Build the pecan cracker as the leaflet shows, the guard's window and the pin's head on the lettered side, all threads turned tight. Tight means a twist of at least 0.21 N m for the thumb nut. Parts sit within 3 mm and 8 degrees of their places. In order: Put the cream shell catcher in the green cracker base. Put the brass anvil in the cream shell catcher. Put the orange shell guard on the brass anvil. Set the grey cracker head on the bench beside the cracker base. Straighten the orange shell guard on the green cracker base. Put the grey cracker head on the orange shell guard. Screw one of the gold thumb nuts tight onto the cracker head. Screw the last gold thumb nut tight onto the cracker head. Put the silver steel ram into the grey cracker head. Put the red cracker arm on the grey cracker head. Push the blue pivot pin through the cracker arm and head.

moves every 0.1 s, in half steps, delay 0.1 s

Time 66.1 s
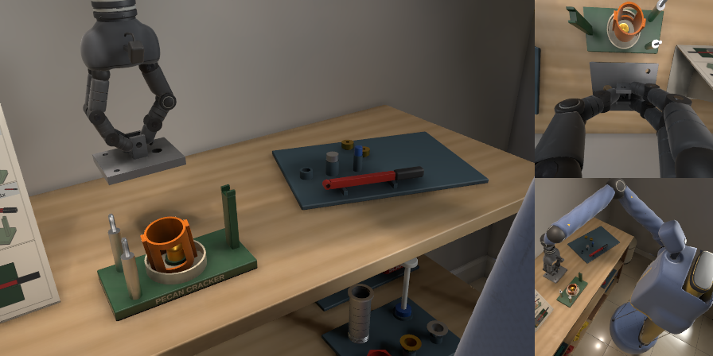C527 R443571439498600496411497454015t500481675i515518677m485518677e555461450

R490572535e479550522
R496582512e482552526
R500586497e483552525
R502584497e482552522
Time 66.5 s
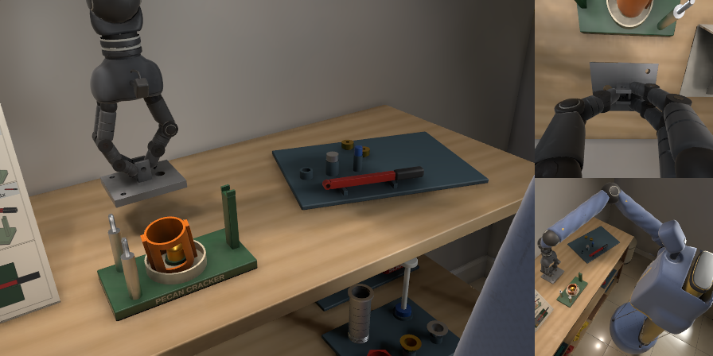C527 R442592445499600497411497454015t500481675i515518677m485518677e551471455

R502570497e486546517
R501552496e491536513
R502534497e493526510
R502518497e495518507
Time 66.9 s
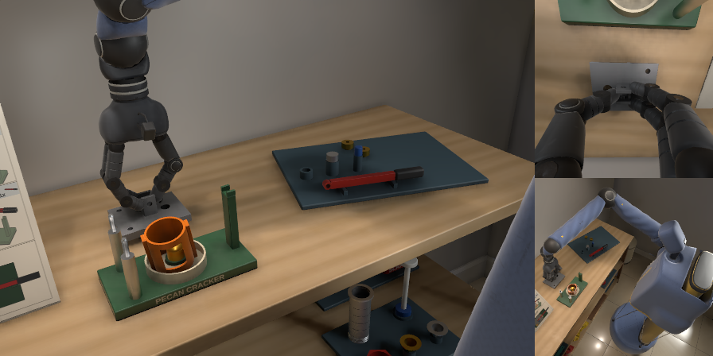C527 R442602445498600497411497454015t500481675i515518677m485518677e548479458

R502506497e497512505
Re496508502
R501500498
hold
R501502498t500516494i500486495m500485495
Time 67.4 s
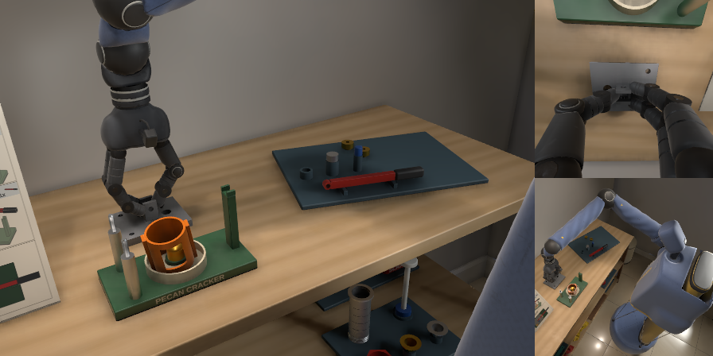C527 R442603445498600497411497454015t500481675i515519677m485519677e548480458

Rt500505498i500495498m500495498
Rt500499500i500501500m500501500
Rt500498500i500502500m500502500
Rt500497500i500503500m500503500
Rt500496500i500504500m500504500
Rt500490500i500509500m500509500
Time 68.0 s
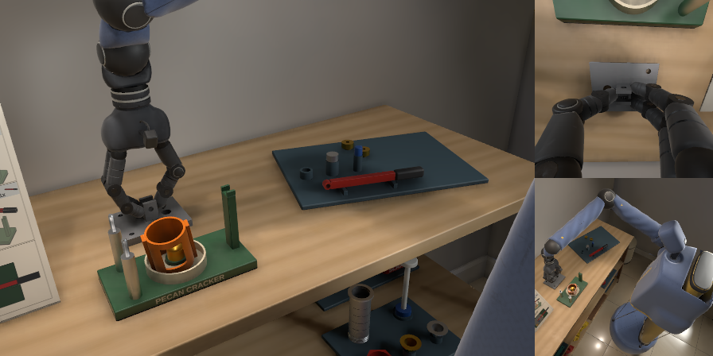C527 R442604445498600497411497454022t500477676i515522677m485522677e548480459

Rt500491501i500508501
hold
hold
hold
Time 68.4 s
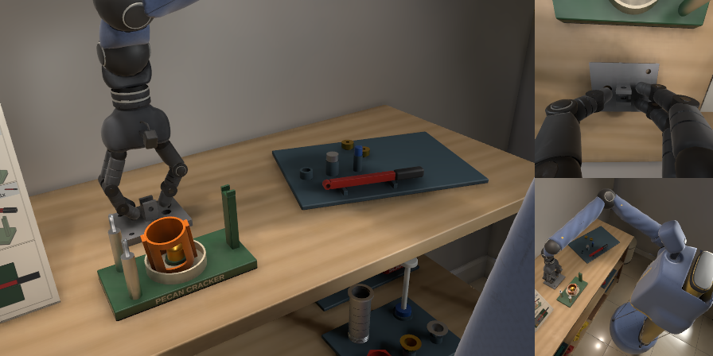C527 R442604445498600497411497454039t500468676i515530678m485530678e548480459

Ri500501500
Rm500501501
R500496497
R500490497
R501474498
R501460498e506478492
R501454498e505476489
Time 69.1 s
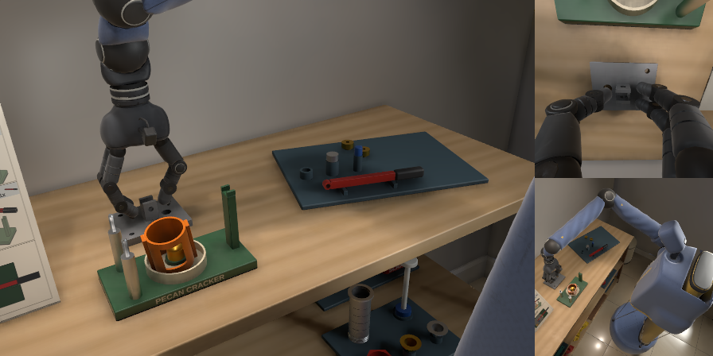C527 R442599445498600497411497454040t500468676i515530678m485531678e549477458

R500456497e504482491
R500472497e502490494
R501490498
R501498498
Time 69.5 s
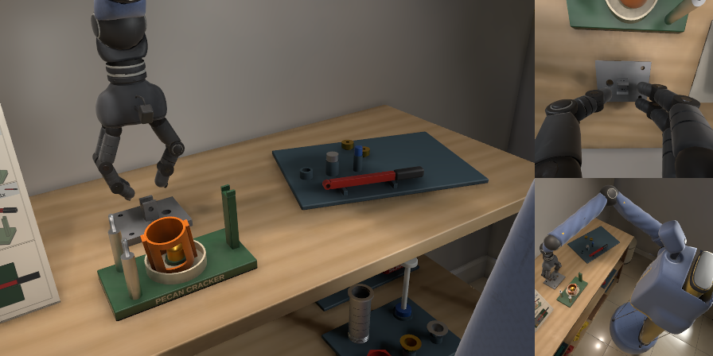C527 R442593444498600497411497454040t500468676i515530678m485531678e550474456

hold
hold
hold
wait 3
R501480496500496500500t500496500i500503500m500503500
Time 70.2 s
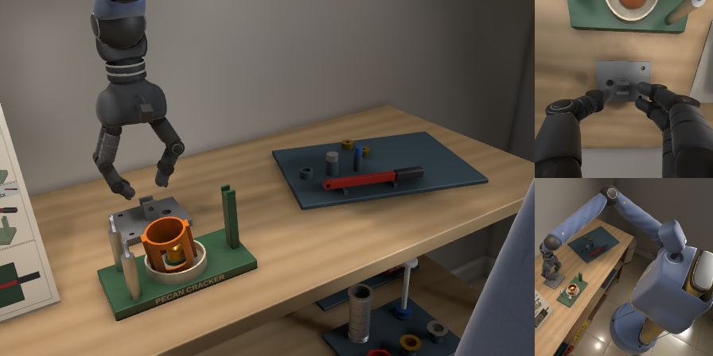C527 R442593445498600497411497454040t500468676i515530678m485531678e550474456

R503464492500486500500t500488500i500512500m500511500
R508458481498462499500t500481500i500519500m500518500
R513464468497436498500e501460467
R514474463497424498500e499456460
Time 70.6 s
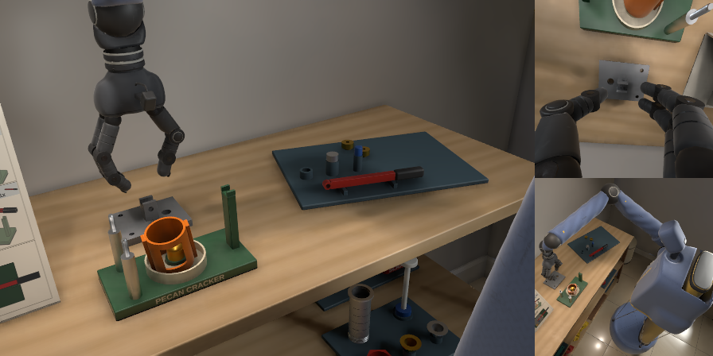C527 R443587442499600496423497436066t500455677i515543678m485543679e551466451

R514484463497422498500e494462459
R514488463495422497500e493464458
R515488464495422497500e492466455
R516486463497422498500e493464451
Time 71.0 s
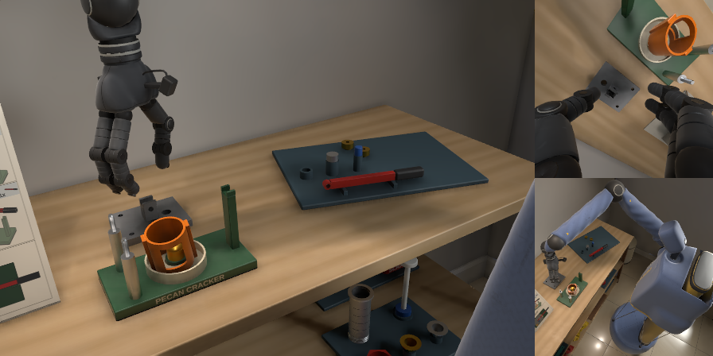C527 R447583433504600494480495402077t500449676i515549678m485549678e550457442

R516486460497420498500e492464445
R513484460497420498500e491470450
R516486463498422496500e490490476
R515488462498422496500e488510499
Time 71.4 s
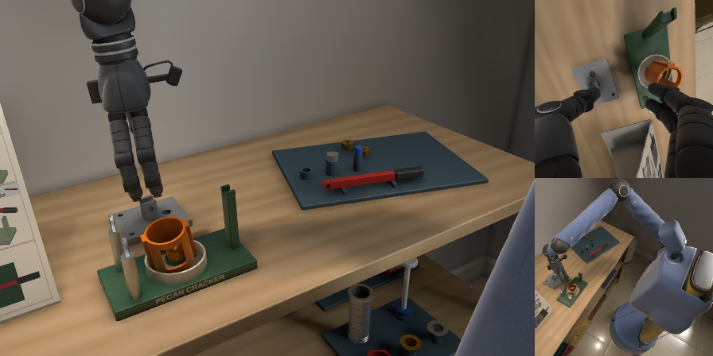C527 R450581426508600497533494406077t500449676i515549678m485549678e549450432

R514488463498422496500e489514502
R516488463501422496500e490510498
R517486458501422496500e489512502
R517486458501422496500e489514505
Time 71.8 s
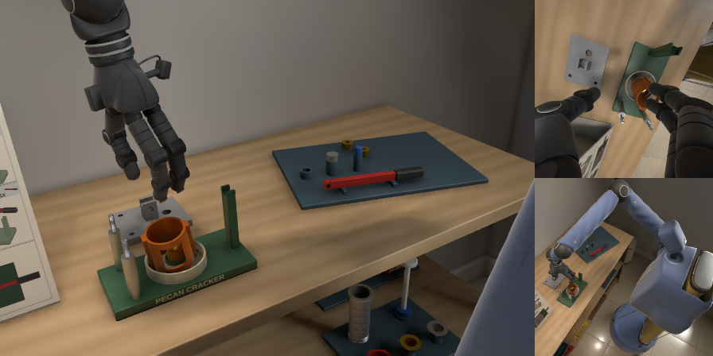C527 R453579418511599502581492441077t500449676i515549678m485549678e548452433

R515488462502420497500e492512501
R516490463502420497500e494500491
R518492461502422494500e495496489
R518508461502426494500e493506500
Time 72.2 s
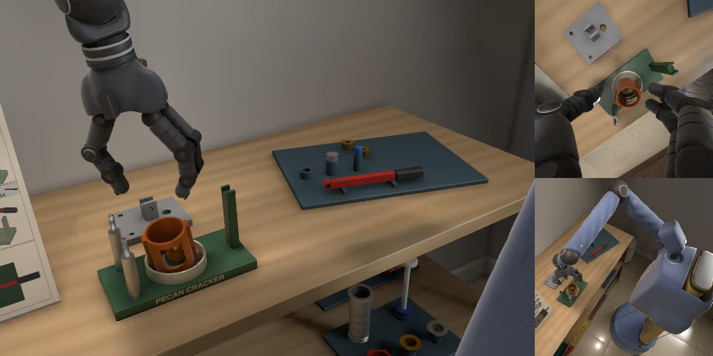C527 R456576409510599510600490498077t500449676i515549678m485549678e548452432

R513528468502436497500e490514503
R508538481501460498500e488526514
R504534491500484500500e487530518
R502520497
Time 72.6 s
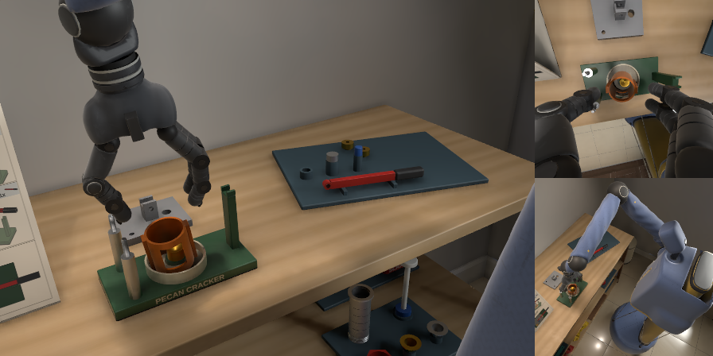C527 R458583404507599515592488536077t500449676i515549678m485549678e545456434

R502504497500500500500
hold
hold
hold
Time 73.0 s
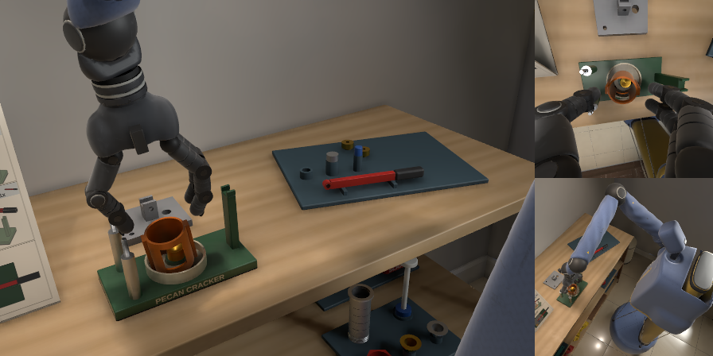C527 R458584404507599515592488537077t500449676i515549678m485549678e545457434

hold
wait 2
R501498498
R501500498
R501510498500498500500
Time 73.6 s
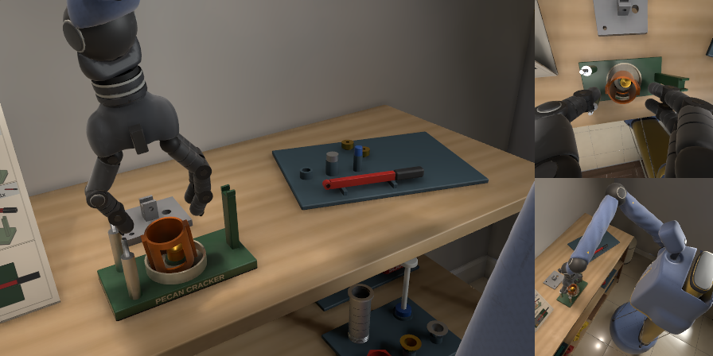C527 R458585404507599515592488537077t500449676i515549678m485549678e545457434

R500520497
R500528497
R500530497
R501528498
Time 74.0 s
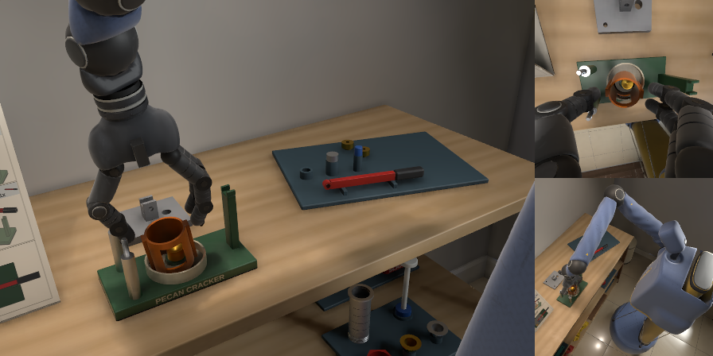C527 R458590404507599515592488537077t500449676i515549678m485549678e543460435

R501524498
R501514498
hold
hold
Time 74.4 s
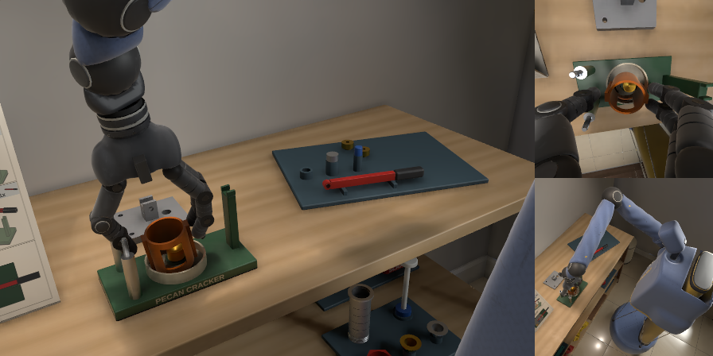C527 R458594404507599515592488537077t500449676i515549678m485549678e541462436

Rt500503500i500497500m500497500
Rt500511500i500489500m500489500
Rt500506500i500496500m500496500
Rt500502500
Rt500503499i500497499m500497499
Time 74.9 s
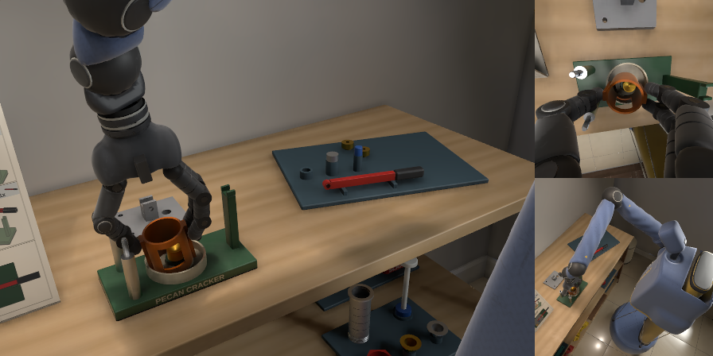C527 R458594404507599515592488537066t500455677i515544678m485544678e541462436

Rt500514497i500489498m500488498
Rt500524495i500481497m500481497
Rt500527493i500479496m500479496
Rt500527493i500478496m500479496
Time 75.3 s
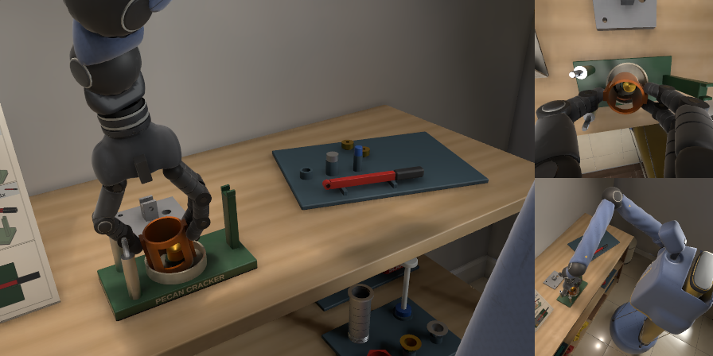C527 R458594404507599515592488537059t500459676i515541678m485540678e541462436

Rt500526493i500479496
R501496498499498502500t500522495i500481497m500485497
R505490503493494503500t500520495i500483497m500487497
R509482509489492505500t500518496i500484497m500488497
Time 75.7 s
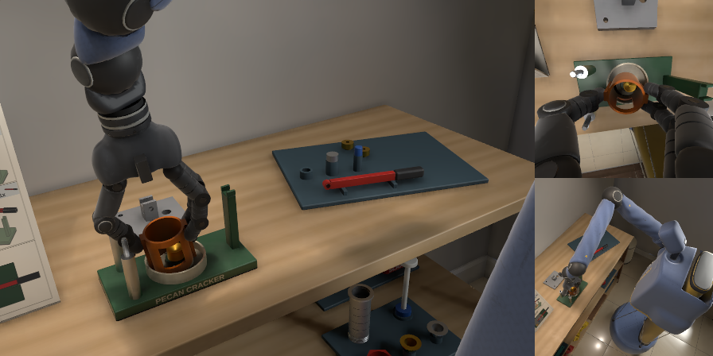C527 R458594404506599513591490540058t500459676i515542678m485538678e543462438

R513484516483488507500t500517497i500485498m500489498
R513488519477484508500
R510494514483488507500t500517497
R504496505t500516497m500490498
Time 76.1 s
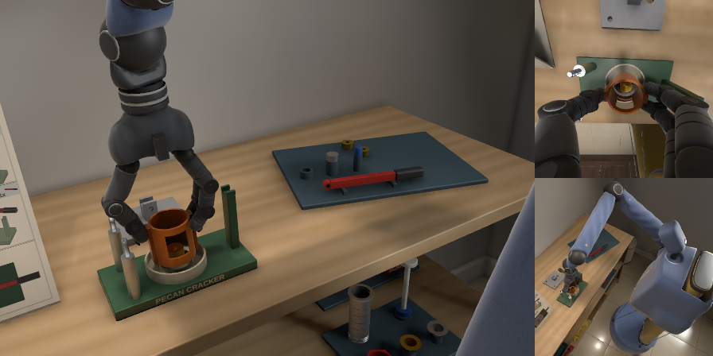C527 R460591407499600500587501549058t500459676i515542678m485538678e553464451

Ri500486498
Rt500515497
Rm500491498
hold
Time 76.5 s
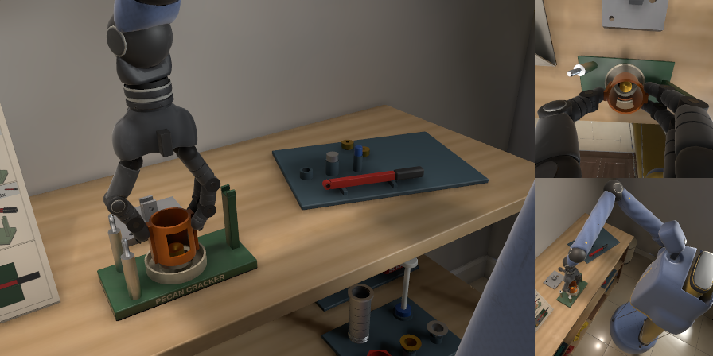C527 R460591407499600500587501549058t500459676i515542678m485538678e554464452

hold
R500500500
hold
hold
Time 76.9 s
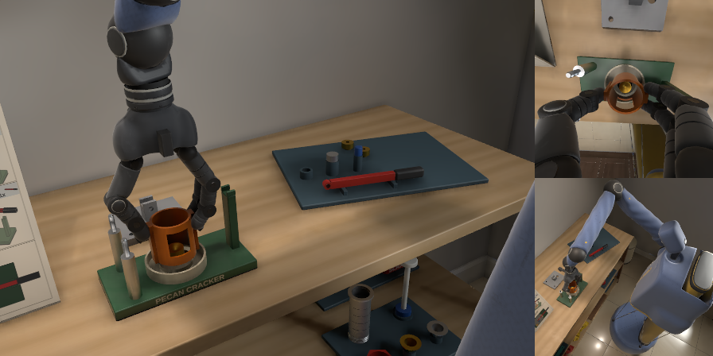C527 R460591407499600500587501549058t500459676i515542678m485538678e553464452

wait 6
R501500496503500502500
R500502493505498503500
R500504493505498503500
R502508497502500501500
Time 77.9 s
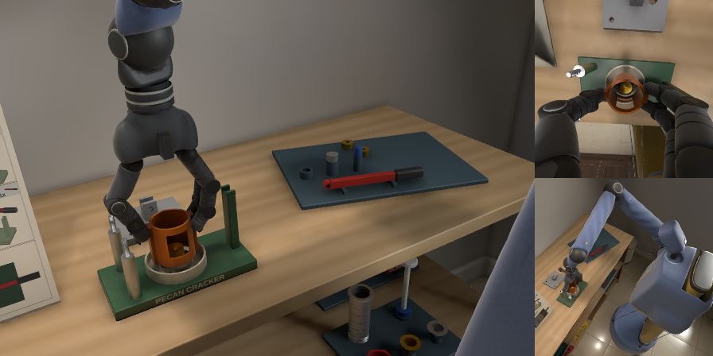C527 R460592407497600502587501550058t500459676i515542678m485538678e553464451

R501508498
R500508500
R501508498
R502510497
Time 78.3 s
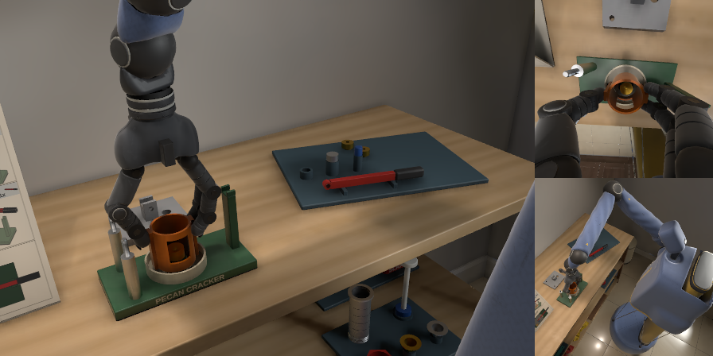C527 R460595407497600502587501549058t500459676i515542678m485538678e552465451

R500506497
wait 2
R501502498t500511498i500490498m500493499
Rt500504500i500496500m500498500
Rt500499500i500501500m500501500
Rt500498500i500502500m500502500
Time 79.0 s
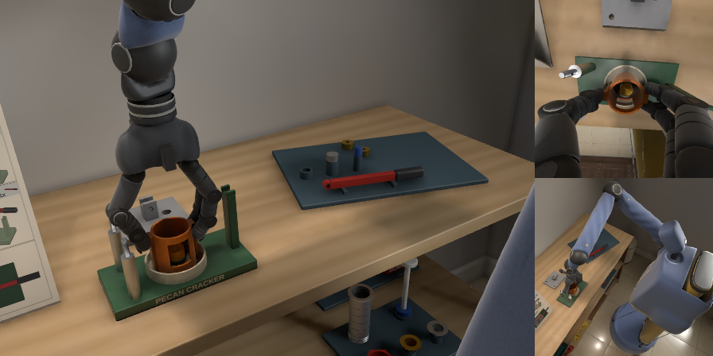C527 R460595407497600502587501549060t500458677i515543678m485539678e552466451

Rt500497500i500503500m500504500
Rt500496500i500504500m500505500
Rt500489500i500509500m500514500
Rt500491500i500509500m500513500
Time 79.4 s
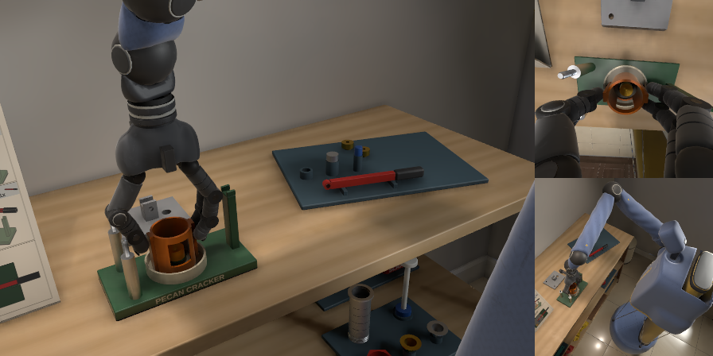C527 R460596407497600502587501549071t500453677i515548678m485544678e552466452

Rt500494500i500504500m500508500
Rm500502500
Ri500498500
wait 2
R501496498
R501494498
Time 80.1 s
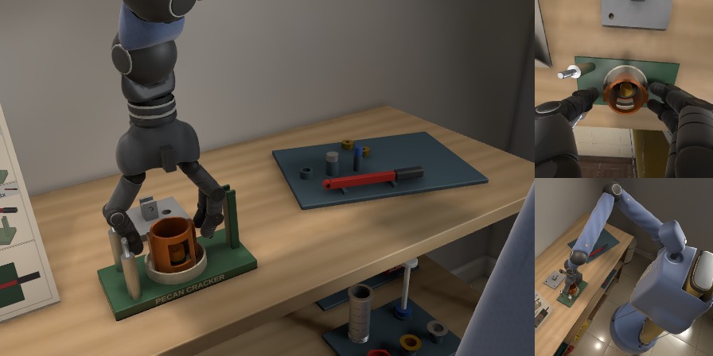C527 R460596407497600502587501549082t500447677i515552678m485552678e552466452

R501492498
R500490497
R500480497
R501468498
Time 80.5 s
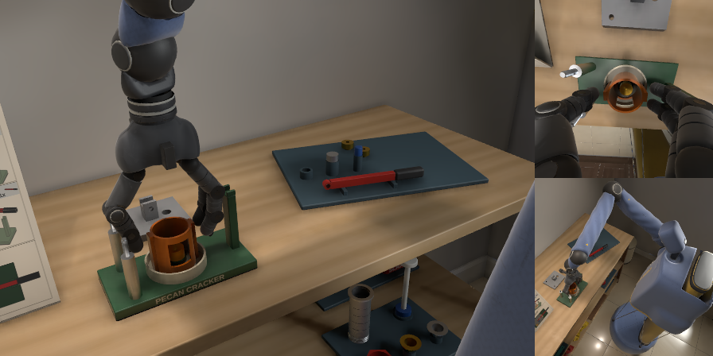C527 R460594407497600502587501549082t500447677i515552678m485552678e553464451

R501464498
R500466497
R500480497
R501492498
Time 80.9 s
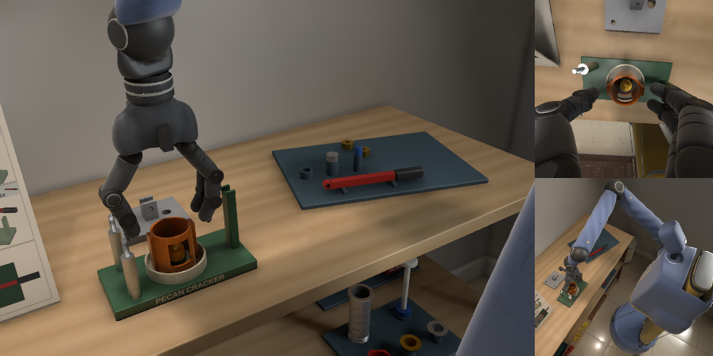C527 R460587407497600502587502549082t500447677i515552678m485552678e555461450

Re500496497
hold
hold
hold
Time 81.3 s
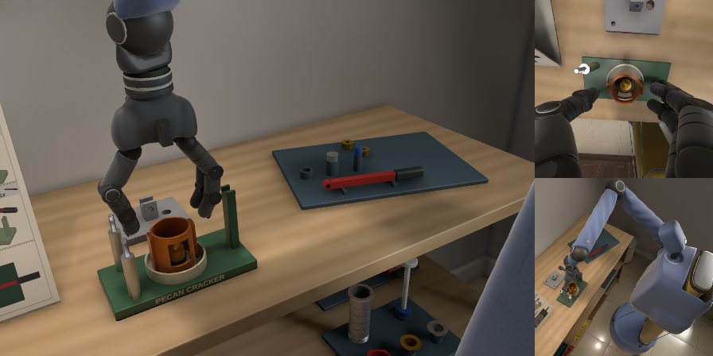C527 R460587407497600502587501549082t500447677i515552678m485552678e555460450

hold
R500498497
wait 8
R500486497t500508500i500493500m500492500
R500472497t500512500i500488500m500488500
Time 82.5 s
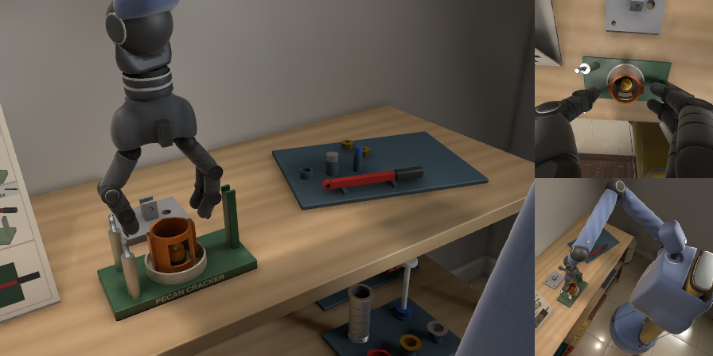C527 R460586407497600502587501550080t500448677i515551678m485551678e555460449

R500456500500506500500t500512500i500488500m500488500
R499448504500516500500t500512500i500488500m500488500
R494448515500540500500t500512500i500488500m500488500
R487456525500564500500t500507500i500493500m500493500
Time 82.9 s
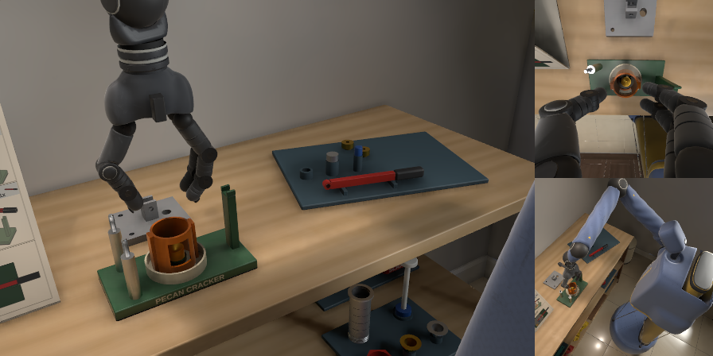C527 R459576408497600503593502536050t500464677i515536678m485536678e558456449

R483478532500576500500t500507498i500494498m500495499
R483496532500580497500t500503500i500497500m500498500
R484506530500582497500t500506499i500496499m500496499e482532512
R484510530500582500500t500514496i500489498m500489498e488510496
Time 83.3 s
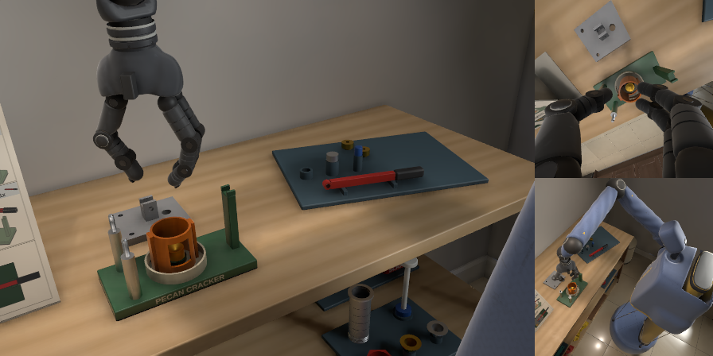C527 R455574417500600502595501468036t500472676i515529677m485530677e556462452

R485510531502582501500t500501500i500499500m500500501e490510498
R485508531502582501500t500507498i500494499m500494499e490510500
R484510533500582500500t500492503i500504502m500503502e490510500
R483510535500582500500i500503501e489524509
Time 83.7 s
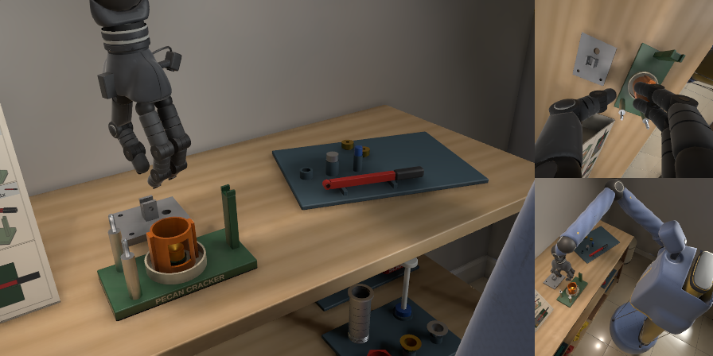C527 R452576423501600501564500423026t500477675i515525677m485526677e554463451

R484512533500580500500m500503501e490520508
R485510531502582501500e493516507
R486508530502582501500e494524513
R485510531500582503500e494518508
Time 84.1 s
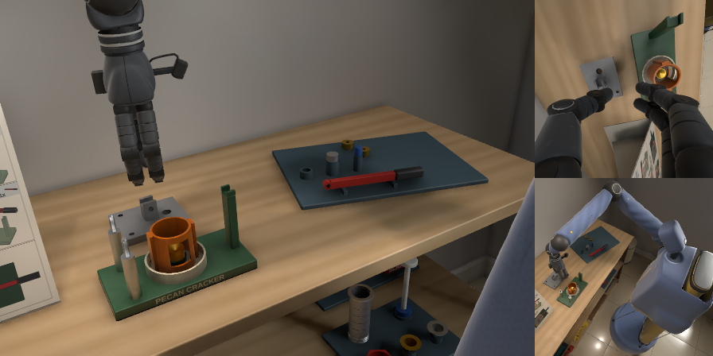C527 R448579431502600500507500400036t500470677i515528678m485528678e552467454

R484510533500582503500e494518508
R485508531502582501500e491528513
R485510531502582501500e491520506
R485514531502580501500e491522509
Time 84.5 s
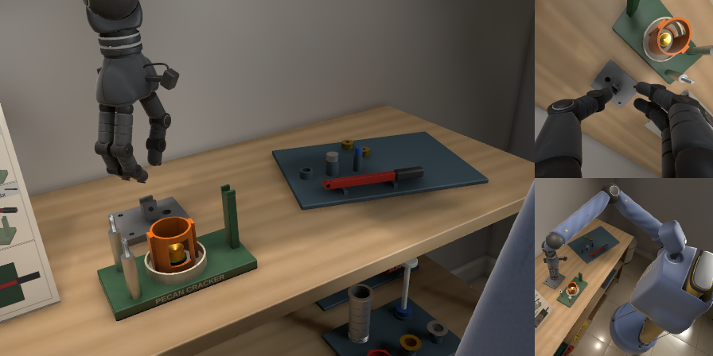C527 R445582439501600499447500416036t500470677i515529678m485529678e551471455

R485530528500574503500e488544521
R487546525500564503500e488546521
R494548515502542501500e489524505
R499538504502518501500e490514500
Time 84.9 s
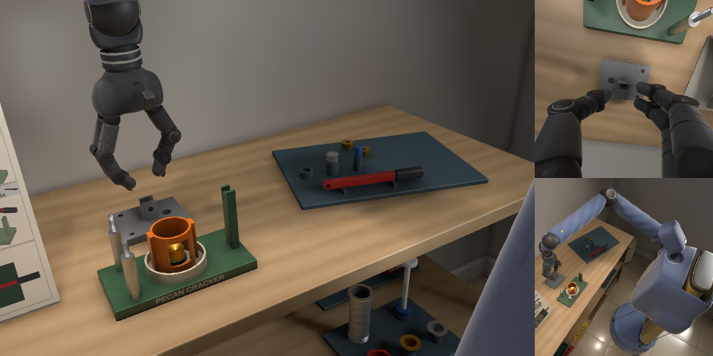C527 R442591444500600499414499449036t500470677i515529678m485529678e549477458

R501520498
R501506498
hold
hold
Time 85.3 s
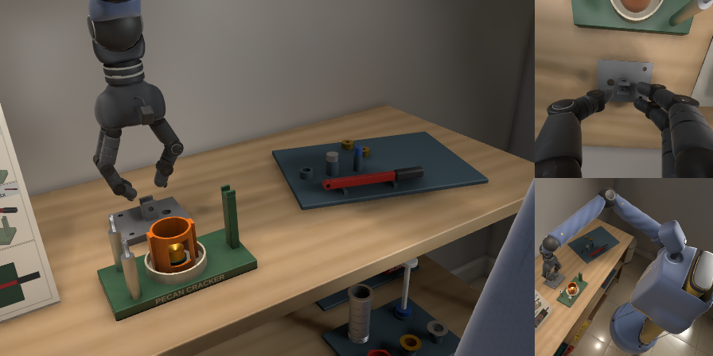C527 R442594444499600500413499450036t500470677i515529678m485529678e549479458

hold
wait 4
R500508497
R500520497
R501528498
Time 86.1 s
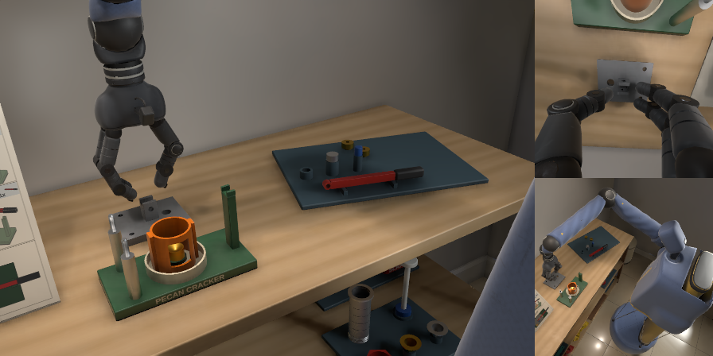C527 R442595444499600500413499450036t500470677i515529678m485529678e548480459

R501530498
R501526498
R501522498
R501512498
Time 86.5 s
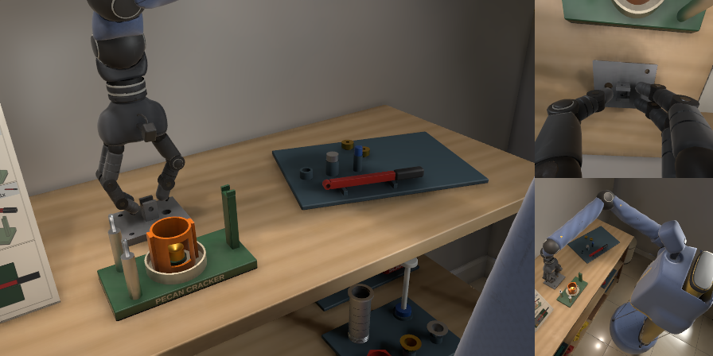C527 R442602444499600499413499450036t500470677i515529678m485529678e547484460

hold
hold
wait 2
Rt500509500i500492500m500492500
Rt500512500i500488500m500488500
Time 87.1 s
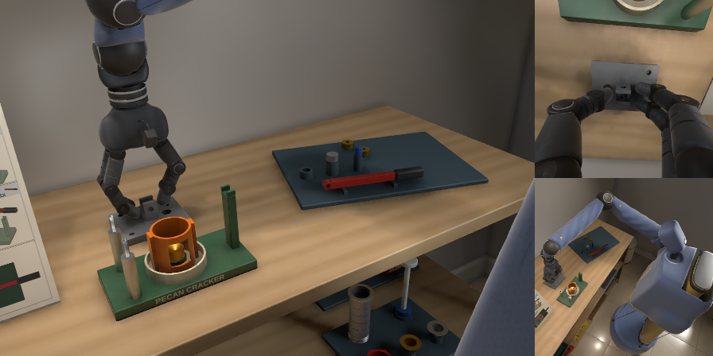C527 R442603444499600500413499450033t500472677i515527678m485527678e547485460

hold
Rt500507498i500495499m500495499
Rt500514494i500492496m500491496
Rt500521489i500486493m500485493
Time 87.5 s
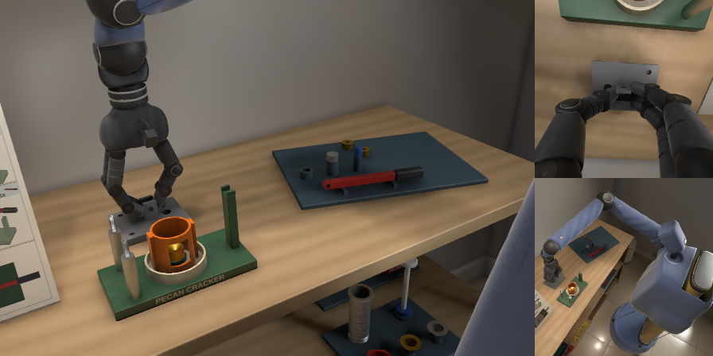C527 R442603444499600500413499450017t500480676i515519677m485519678e547485460

R500490497t500519491i500486494m500486494
R500476497t500521490i500484494m500484493
R501452498t500521490m500483493e504472488
R502428497i500483494e508456481
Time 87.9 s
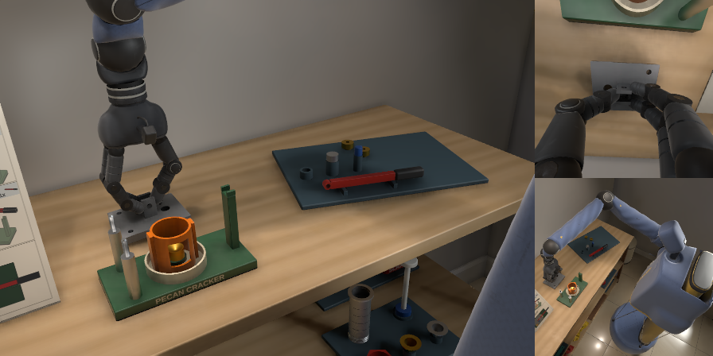C527 R442597444499600500413499450015t500481676i515519677m485519677e548481459

R506402485i500483493
R510382468
R515378447
R521388425e514438463
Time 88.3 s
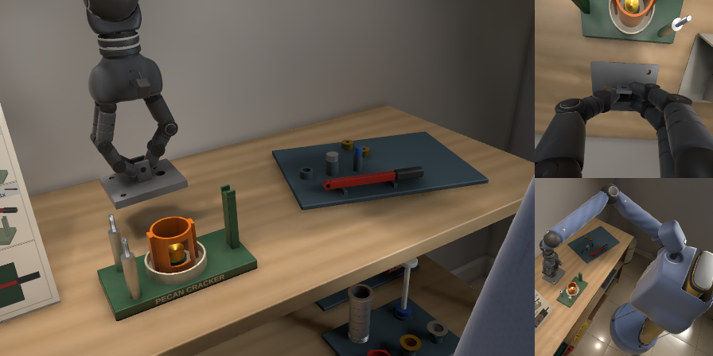C527 R444573436499600500413499450015t500481676i515519677m485519677e553468454

R526414404e513430453
R530448384e509440455
R535486380500502497500e500472473
R532520393e487506491
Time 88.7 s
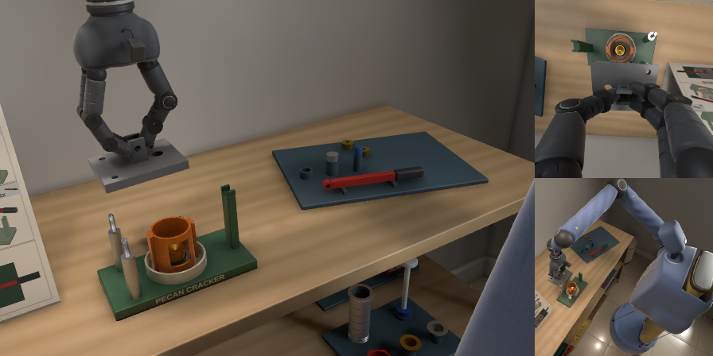C527 R450564415499600500413499451015t500481676i515519677m485519677e555456446

R522536423e483520503
R512538455e484524508
R507526480e491520509
R504510491e495512507
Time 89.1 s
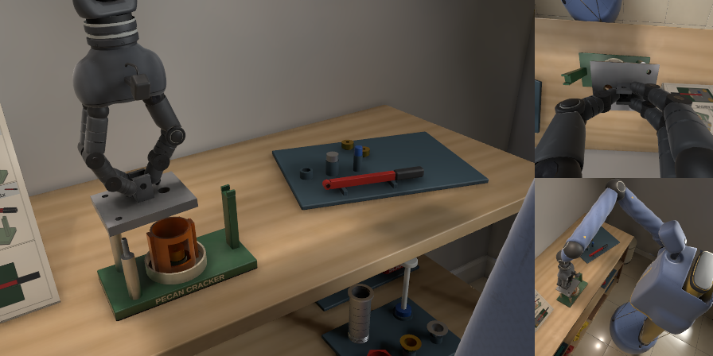C527 R453573404500600500413500451015t500481676i515519677m485519677e552460446

Re499504504
hold
hold
R501496498
hold
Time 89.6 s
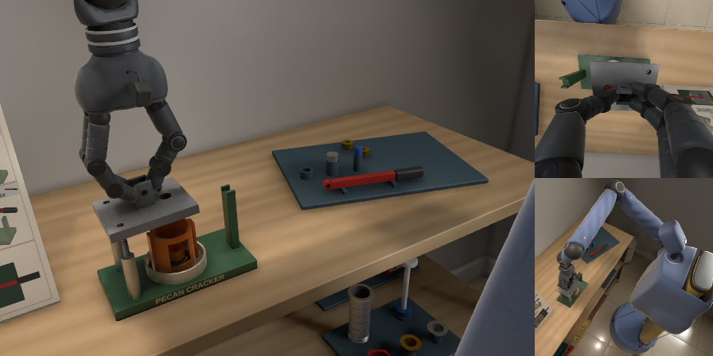C527 R453573403500600500413500451015t500481676i515519677m485519677e552460447

hold
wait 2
R504496501499502504500
R508498503497502508500
R508502503
